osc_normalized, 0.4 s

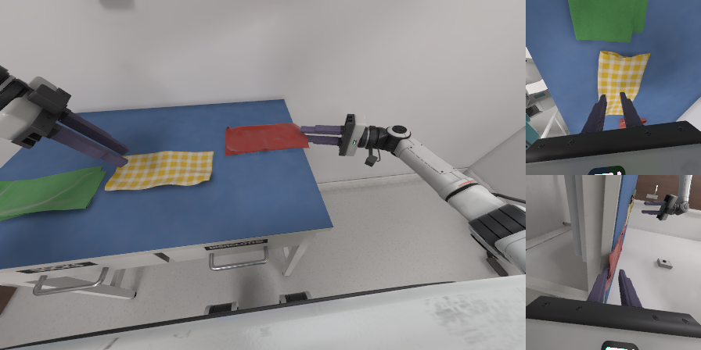R 596 -200 772, 37 92 -13, 0 14 99, 25. L 479 285 850, 9 -41 -91, 97 22 0, 32. Base. Head -7 52. Camera 145 -9 1148, 62 -7 -78, -12 -99 0

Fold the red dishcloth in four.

[0.000, 0.000, 0.006, 0.000, 0.000, 0.000, 0.68, 0.000, 0.000, 0.000, 0.000, 0.000, 0.000, 0.50, 0.000, 0.000, 0.000, 0.000, 0.000]
